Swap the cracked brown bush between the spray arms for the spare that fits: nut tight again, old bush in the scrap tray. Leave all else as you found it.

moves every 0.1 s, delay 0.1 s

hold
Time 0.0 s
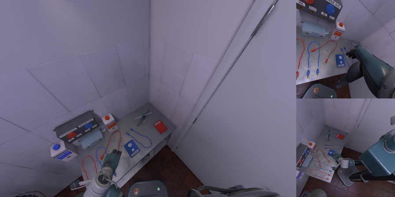C547 R449668276500600500492500600096t515488623i521606624m504606625r487607622l472604602e527636217

Re502501505
Re505503512
hold
hold
hold
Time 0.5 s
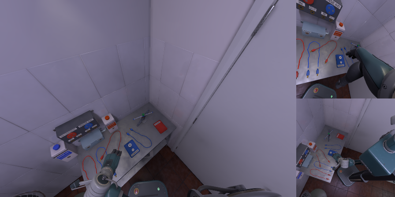C547 R449668276499600500492500600096t515488623i521606624m504606625r487607622l472604602e528637220

B500500501
B499499507
B498496519
B497493533
B496490546
B495487558
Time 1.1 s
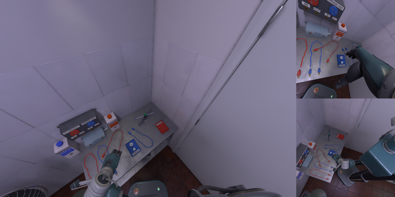C547 R450668276499600500492500600096t515488623i521606624m504606625r487607622l472604602e529637221

B494485567
B494484574
B493483577
B493483579
B494483578
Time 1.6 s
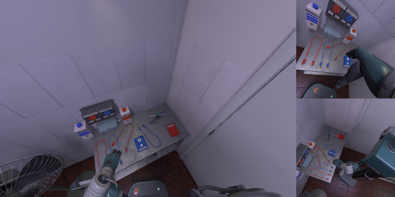C547 R449668276499600500492500600096t515488623i521606624m504606625r487607622l472604602e529637221

B494484575
B494485568
B495487559
B496489548
B497492536
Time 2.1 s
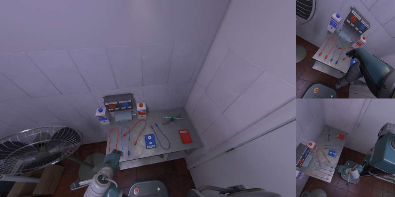C547 R449668276499600501492499600096t515488623i521606624m504606625r487607622l472604602e528637221

B498496522
B499499509
hold
hold
hold
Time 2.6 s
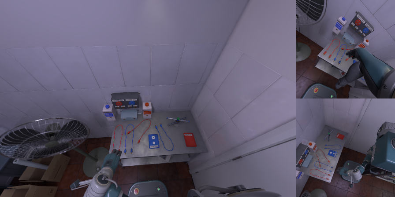C547 R449668276499600500492500600096t515488623i521606624m504606625r487607622l472604602e528637220

hold
hold
Rr500498500
Ri501500500m501500500r500475500l501490505
Ri502500500m502500500r501445484l504460505
Rr502440459l507438484
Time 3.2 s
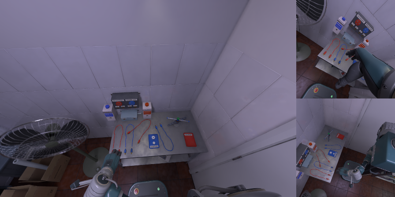C547 R449668276499600500492500600096t515488623i522605624m505606625r488579621l473590608e528637220

Ri502500500r503461446l506447457
Rr501487461l503475456
Rr501499483l500497472
Rr500500496l500501493
R500500500l501500498
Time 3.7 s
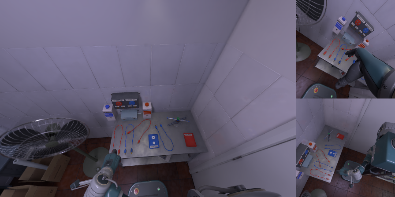C547 R449668276499600500492500600096t515488623i524605624m506606625r490540567l478539562e528637220

R503501504500501499500r500500499l501500498
R509502513501503498500
R518504526501505496500
R528505539502508495500
R538504551502511493500
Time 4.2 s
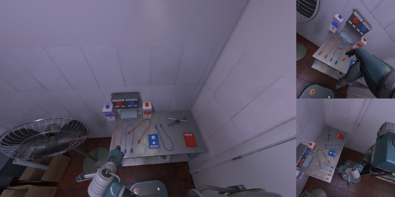C547 R456669286504600502499498600096t515488623i524605624m506606625r490540566l479539560e529638224

R548501561503514492500
R558497568503517492500e508503534
R568492572503520492500
R576484574503522492500
R582477572503523494500
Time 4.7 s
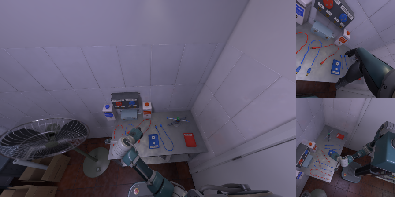C547 R488667321518598502530492595096t515488623i524605624m506606625r490540566l479539560e533639241

R586470568504524495500
R589464561504525497500
R589459552503526499500
R587456542503526501500
R583456532503524503500e511487539
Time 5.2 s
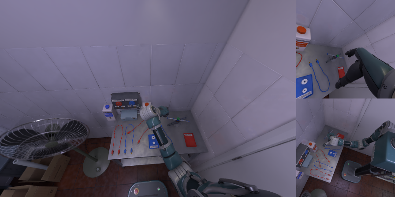C547 R533649350521598497567488573096t515488623i524605624m506606625r490540566l479539560e539635262

R577457523504522505500e510486535
R569459515504520506500e510485532
R559463508504518507500e510485529
R550469504503516507500e509486525
R541475500503513507500e508488521
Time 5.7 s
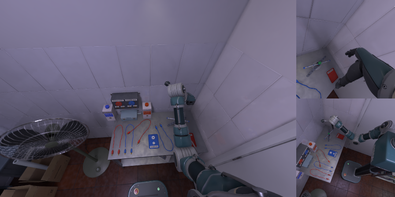C547 R567630358507600498589495545096t515488623i524605624m506606625r490540566l479539560e543628278

R532480499502510506500e506490517
R522485498502507504500
R513490498501504502500
R505495498501502501500
hold
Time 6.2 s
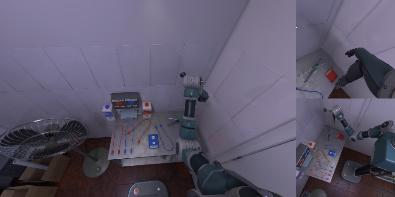C547 R577623358500600500594500534096t515488623i524605624m506606625r490540566l479539560e545624283

hold
hold
hold
R498499498
hold
R498499498
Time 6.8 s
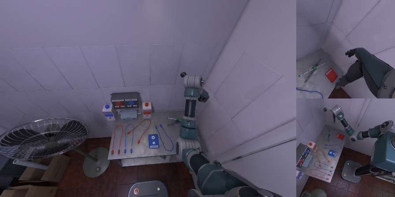C547 R577623358500600500594500534096t515488623i524605624m506606625r490540566l479539560e545624283

hold
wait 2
R499501498
R499504498e499504501
R499508499e499509501
R499513499e500514502
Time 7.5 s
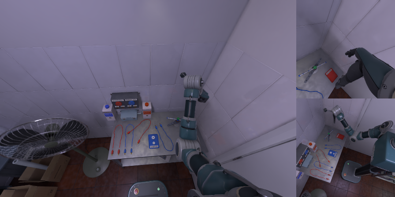C547 R577623358500600500594500534096t515488623i524605624m506606625r490540566l479539560e545625283

R499517499e501518501
R499521499e501521500
R499525499e500522499
R499526499e500523498
R499524498e500523499
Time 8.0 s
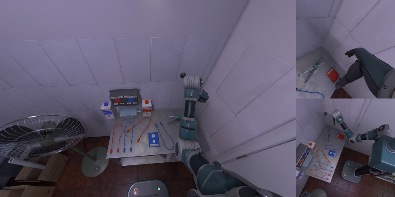C547 R577625358500600500594500534096t515488623i524605624m506606625r490540566l479539560e545625282

R499521499e500522501
R499521499e500522501
R499521499e501521501
R499520499e501521501
R499520499e501521501
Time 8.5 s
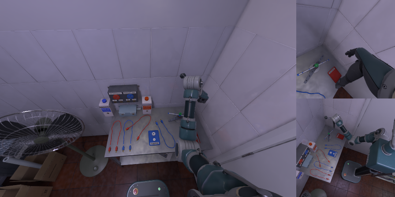C547 R577625358500600500594500534096t515488623i524605624m506606625r490540566l479539560e545625282

R499521499e500522501
R499521499e500522501
R499522499e500522500
R499521499e501521500
R499520498e501521501
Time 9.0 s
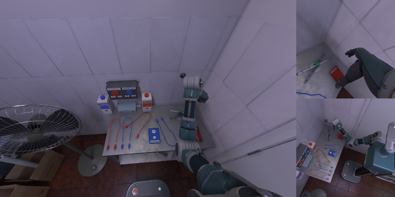C547 R577625358500600500594500534096t515488623i524605624m506606625r490540566l479539560e545625282

R499520499e501521501
R499520499e500521501
R499521499e500521501
R499521499e500522500
R499522499e501522500
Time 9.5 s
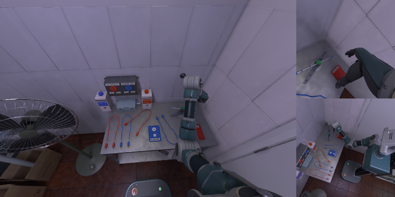C547 R577625358500600500594500534096t515488623i524605624m506606625r490540566l479539560e545625282

R499521499e501521501
R500520499e500521501
R500520499e500521501
R499521499e500522500
R499521499e501522500
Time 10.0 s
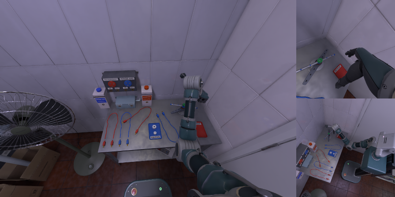C547 R577625358500600500594500534096t515488623i524605624m506606625r490540566l479539560e545625282

R499521499e501521501
R499520499e500521501
R499517499e500520502
R499512499e501517504
R499508499e501511503
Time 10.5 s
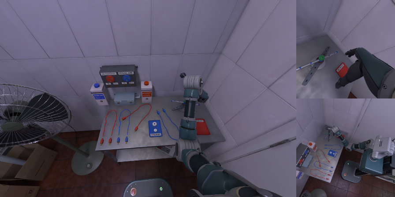C547 R577623358500600500594500534096t515488623i524605624m506606625r490540566l479539560e545625283

Re501505501
hold
hold
hold
R499507510t500502500i500496501m500498500
R497513523t500507501i500490501m500493500
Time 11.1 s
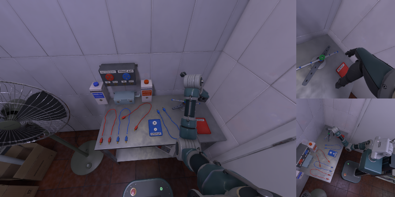C547 R577623358500600500594500534096t515488623i524605624m506606625r490540566l479539560e545624284

R496519536t500511501i500486501m500488500
R495522542t500514501i500488500m500488500
R496521539t500512500i500489500m500488500
R496516531t500511500i500489500m500488500
R497508517t500512500i500490500m500488500
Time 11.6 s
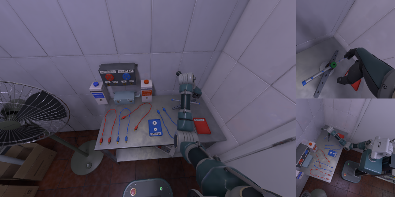C547 R575633376500600499594501534069t515505624i524587626m506590625r490540566l479539560e543617292

Rt500506500i500496500m500494500
Rt500504500i500497500m500495500
Rt500503500m501497500
Ri500497500l500500499
Rt500501500i500499500m500498500
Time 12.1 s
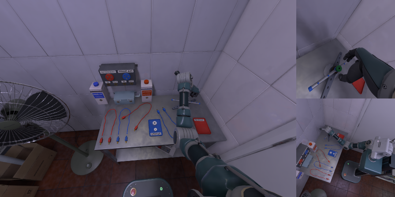C547 R575634380500600500594500534051t515514624i524579626m506580625r490540566l479539560e543616293

R500500499t500502500i500498500m500498500
R500499500t500501500i500501500m500499500
hold
R500499499i500501500
hold
hold
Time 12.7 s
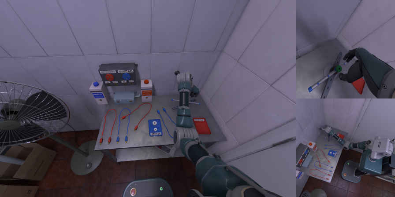C547 R575634380500600500594500534048t515516624i524578626m507578625r490540566l479539559e543616293

R498508499500501499500t500505500i500494500m500495500
R497517499
R497520498t500505500i500494500m500495500
R499515499t500504500i500494500m500495500e507504496
R499511499t500504500i500494500m500495500e511502497
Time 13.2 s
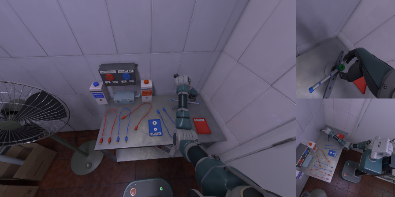C547 R575641380501600500594500534036t515521624i524571626m507572625r490540566l479539559e544618291

R500508499t500504500i500494500m500495500e510501498
Rt500504500i500494500m500495500e505500499
Rt500505500i500494500m500495500
R499499499t500505500i500494500m500495500
Rt500505500i500499500m500495500
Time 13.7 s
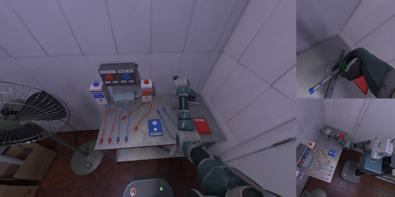C547 R575644380501600500594500534022t515527625i524563626m506564625r490540566l479539559e546619290

Rt499500500m500495500
Rt500504499i499495499m500498499
Rt500509498i499492498m500497498r500500498l500501498
Rt501511497i499491497m499496497r500500497l501500497
Ri499493498r500500497l501500497
Rr500500497l501501497
Rt501511497i498492498m500495498r500500497l500500498
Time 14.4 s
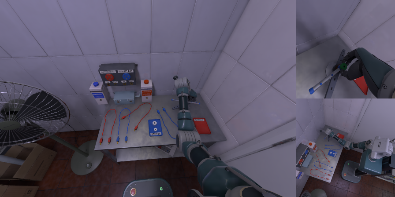C547 R574644380500600500594500534019t515528624i525563626m506562625r490540563l479539556e546619290

Rt501517495i498488496m500492497r500500497l500500498
R499499499500495500500t501519494i498487496r500500497l500500498e512501497
R500499499500476500500t502520494m500491497l500501498e532508485
R500499499500455501500t502520493i497486495m500490496r500501497l500501498
R499499499500444501500t501523492i497486495l500501498e544511471
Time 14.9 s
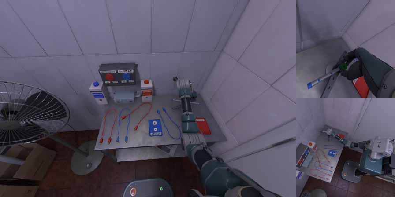C547 R575644379500600499579500561018t520528624i525562626m506560624r490540558l479540553e556622285

R498499499500441501500t496523492i497485495m500493497
R497498499501440501500t492522493m500495498r499501499l500501499
R497498499501444501500t491521493
R497498499501464501500t489519494i498485495m500496498r500501499
R497498499501485501500t489517494r500502499
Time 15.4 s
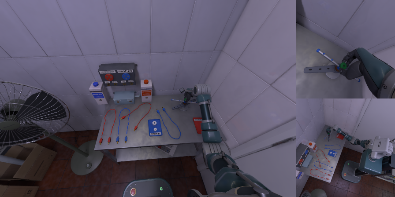C547 R574644380501600500500500600018t517530624i525563626m505561625r490541557l478542551e574620277

Rt494513496i498488496m501495498
Rt500510497i498492497m501494498
Rt503510498i498493498
hold
R500499499499493500500t503512497i498492498
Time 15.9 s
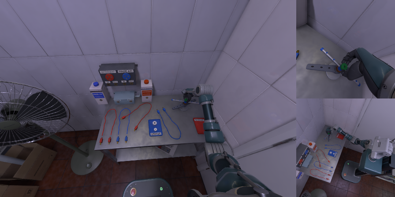C547 R574644380500600501497499600019t512529624i525562626m506563625r490543556l478542551e575620276

R501499499499481500500t503512497
R501499499500466500500t503512497i498491497
R500499498500453500500t502513496m500493497
R500499498500444500500t501515496i497489496
R500499498500441501500m500493497
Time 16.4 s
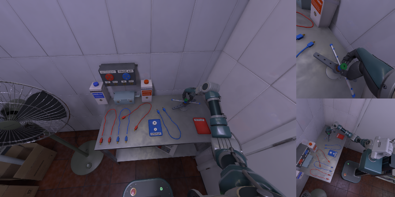C547 R574644380501600500438500579018t515529624i525562626m506563625r490543556l478542551e582611283

R500499498500445501500t501517495i497487496m500492497
R500499498500451501500t502518494i497486495m499491497
R500498498500465500500t502519494
R500498498500482500500
Rt501518494
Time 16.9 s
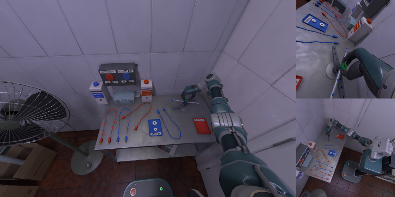C547 R574644380499600500402499519018t516529624i524563626m505562625r490543556l478542551e579593300

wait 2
R499499498t500509498i499493498m500496499
R499499499t500499500i500499500m500499500
R499499499500501500500i500501500m500501500
Rt500499500i500501500m500502500
R500499498500503500500t500498500i499502500m500503500
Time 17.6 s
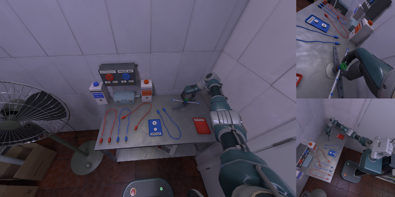C547 R574644380499600500402499519022t516528624i525565627m505563625r490543556l478542551e579592301

R499499498500508499500t500497500i499502500m500503500
R499500498500522499500t499492500i499510499m500509500r500499504l501498502
R499500498500537499500t499494500i499510498m501508500l501497503
R500500498500547500500i500506499r500498507l500498505e507540460
R499499498500554500500i500501500
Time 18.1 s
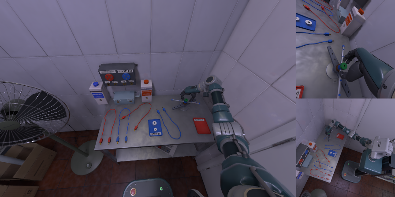C547 R574644380500600500421500561038t515521624i523575625m506573626r490542560l479539554e583606288

R498499499500557500500i500498500r500501503l500500502
R498499499501558500500r500500502l501500502e486529474
R498499499501559500500i500499500r500500502
R498499499500559499500
R499499500500559499500l500500502
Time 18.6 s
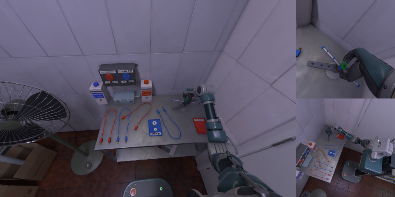C547 R575644380500600500512500599038t515520624i523573625m506573626r490541565l479539558e575620276

R499499500500559499500r500499501
R498499500500559499500
R497499499499559499500
R497499499499559499500
R498499499499559499500
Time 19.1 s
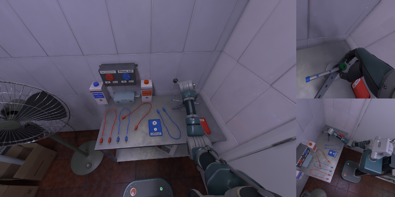C547 R575644380500600501592500540038t515520624i523573625m506573626r490540566l479539559e554620288

R497498499499547499500
R497498499499525499500
hold
hold
hold
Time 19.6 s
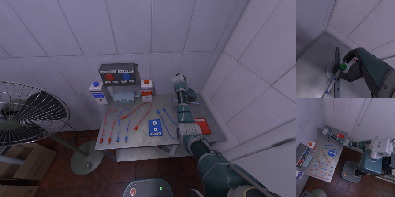C547 R575644379501600500600499498038t515520624i523573625m506573626r490540566l479539559e547612297

Rt500505500i500495500m500495500
R498499499500499500500
R499499499500498501500t500505500i500495500m500494500
Rt500504500i500494500m500494500
R500499499500499500500t500504500i500495500m500494500
R499499499500499500500t500504500i500494500m500494500
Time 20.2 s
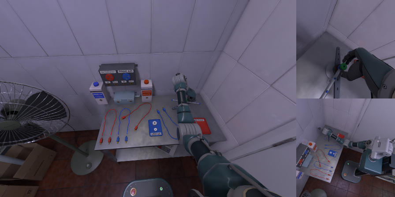C547 R575644379500600500600500500025t515526624i524566626m506566626r490540566l479539559e547613297

R499499499500498500500t500499500i500494500m500494500
R499499499500493500500t500503499i500498499m500498499
R499500499500475500500t500508498i499497498m500497498r500500499l500500499
R499500499500455500500t501514496i499495497m500496497r500500497l501500497e527524470
R500499499500444500500t501512497i499494498
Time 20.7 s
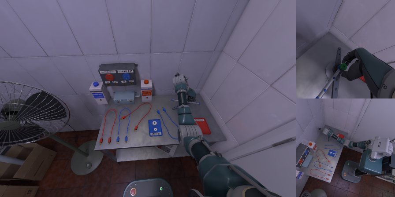C547 R575644379500600500597500524021t515528624i524564625m506562625r490540565l478539559e552618290

R500499499500441500500t500512497i499493498m500495498r500500497l501501497
R500499500501441501500t500512497m500495498r500500497l501501497
R499499500501441501500
R499499499501441501500r500500497l500500498
R499499499500441501500r500500497l500500498
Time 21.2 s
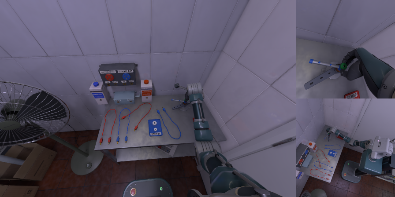C547 R574644380501600500529500596020t515529624i524564625m506562625r490540561l479540554e572621277

R500499499500441501500
R500499499500441501500
R500499499500442502500m500494498r500501498l500501499
R500499499500443502500
R499499499500448501500
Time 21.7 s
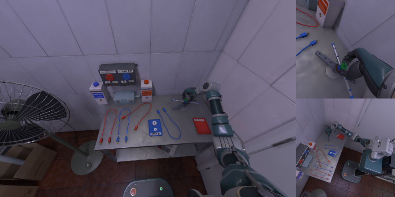C547 R574644380501600500432500573020t515529624i524564625m506563625r490541558l479540552e583607286

R499499499500453501500r499501499l500501499
R499499498500462501500
R499498498500478500500t501509498i499494499m500496499r499501499
Rt501508499r500502499
R500499497
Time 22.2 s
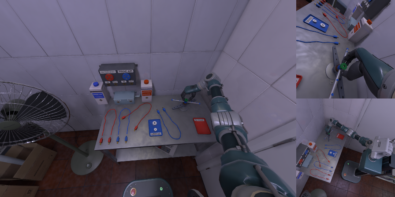C547 R574644380499600500402499519020t515528624i524564625m506562625r490542556l478542551e579592300

R500499497500500500500t500508498
Rt501509497
Rt501511497i499493498m500495498
Rt501507499i500496499m500496499
R499499499t500502500i500499500m500499500
R499499499500502499500t500499500i500501500m500501500
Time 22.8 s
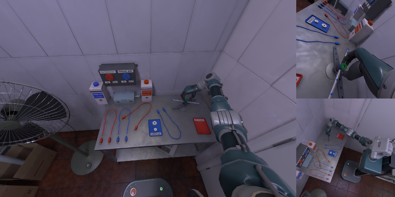C547 R574644380499600500402499519020t515528624i524564626m506563626r490543556l478542551e579592300

R500499499500504499500t500498500i500502500m500502500
R500500498500510500500t500498500i500502500m500502500
R500500498500525500500t500497500i500503500m500503500
R500500498500539500500t500494500i499506500m500507500r500499502l500499501
R499499498501549499500i500507500m500508500r500496503l501497503e509541459
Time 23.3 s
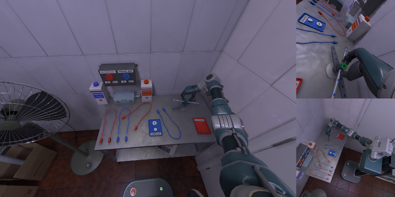C547 R574644380500600499409500542027t515525625i524567626m506566626r490543556l478542551e583602291

R499498498501555499500r500499505l501498505
R498499499501558500500i500502500r500499504
R498498499501558500500m500500499r500501505e486527477
R498499499500559500500r500499505l500501503
R498499499500559500500
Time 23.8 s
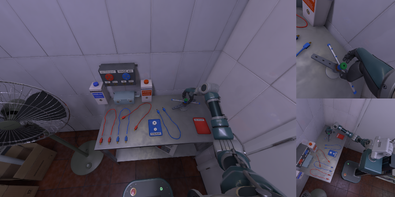C547 R575644380500600500484500599038t515521624i524573626m506573625r490541562l479539556e579618276

R498499500500559500500r500500502l500500502
R498499500500559499500r500500501l500500501
R498499500500559499500
R498499499499559499500l500500501
R498499499499559499500
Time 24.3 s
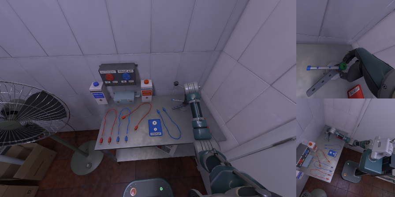C547 R575644380500600501577500563038t515520624i523573626m506573625r490540566l478540559e559621285

R497499499499559499500
R496498499499543499500l501499501
R496498499499520499500
hold
hold
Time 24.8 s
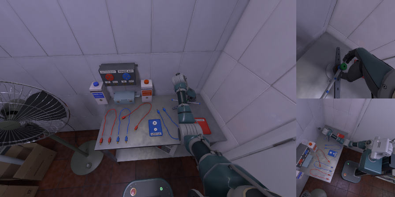C547 R575643379501600501600499499038t515520624i523573626m506573625r490540566l479539560e548612297

R499499499t500502500i500497499m500499500
R499499499499499501500t500505500i500493499m500495500
Rt500505500
R500499499500499500500t500505500m500495500
R499499499500498500500t500505500i500496500m500495500
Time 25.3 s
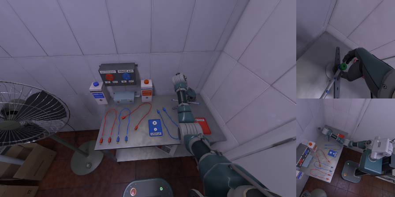C547 R574643379500600500600500500028t515525624i523567625m506568625r490540566l479539560e548612297

Rt500504500m500495500
R499499499500498500500t500505500i500496500m500495500
R500499499500493500500t500500499i500501500m500495500
R500500499500475500500t500503499i500499500m500499500
R500500499500455500500t501509498i499497499m500498499r500500498l500501498e527523469
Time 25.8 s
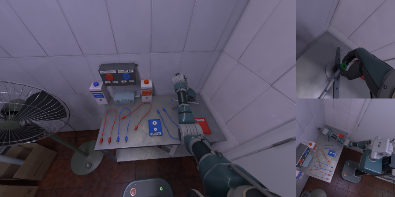C547 R575643379500600499600500509022t515527625i524565625m506563626r490540566l479539560e550615294

R500500499501444500500t500511497i499496499m500498498r500500497l500500497
R500499499501441500500t500511497i499496499m500497498l501500497
R500499500500441501500t499512497i500495499m500496498r500500497l501500497
R500499500500441501500t499512497i500494498m500495498r500500497
R500499500501441501500l500500498
